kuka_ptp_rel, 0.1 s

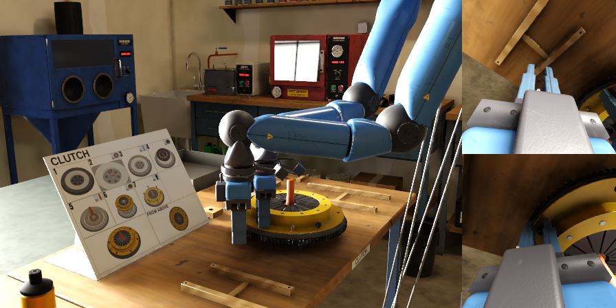R joints -33 19 69 0 -88 26, 477 39 902, 0 0 -100, 11 -99 0, 18. L joints 2 16 82 0 -97 -2, 533 233 943, 0 0 -100, 0 -100 0, 17. Torso joints 839. Base. Camera 516 1194 1343, 3 -97 -23, -100 -3 -1

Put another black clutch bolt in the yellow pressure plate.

R: PTP_REL {A1 -0.03, A2 -0.08, A3 0.75, A4 0.00, A5 -0.67, A6 0.02}
R: GRIP(25.6)
L: PTP_REL {A1 0.01, A2 0.02, A3 -0.05, A4 0.00, A5 0.03, A6 -0.01}
